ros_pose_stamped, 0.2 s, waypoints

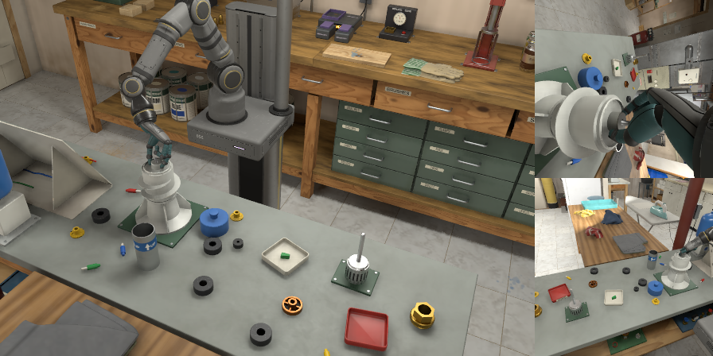R 501 24 207, 50 3 -87, -5 100 0, 15, tips 13 20 104, 12 58 105, 5 37 55. Base. Camera 1407 797 1014, -73 -34 -60, -44 90 2
pose: {position: {x: 0.5006, y: 0.0240, z: 0.2075}, orientation: {x: -0.024, y: 0.966, z: 0.009, w: 0.258}}
gripper: {position: 0.0146}
thumb: {thumb_x: 0.0128, thumb_y: 0.0202, thumb_z: 0.1043}
index: {index_x: 0.0125, index_y: 0.0579, index_z: 0.1051}
middle: {middle_x: 0.0054, middle_y: 0.0370, middle_z: 0.0549}
base: {forward: 0.0000, left: 0.0000, turn_left: 0.000}

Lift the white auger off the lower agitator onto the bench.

pose: {position: {x: 0.5006, y: 0.0243, z: 0.2321}, orientation: {x: -0.024, y: 0.966, z: 0.009, w: 0.259}}
gripper: {position: 0.0001}
thumb: {thumb_x: 0.0138, thumb_y: 0.0321, thumb_z: 0.1013}
index: {index_x: 0.0145, index_y: 0.0471, index_z: 0.1029}
middle: {middle_x: 0.0054, middle_y: 0.0370, middle_z: 0.0534}
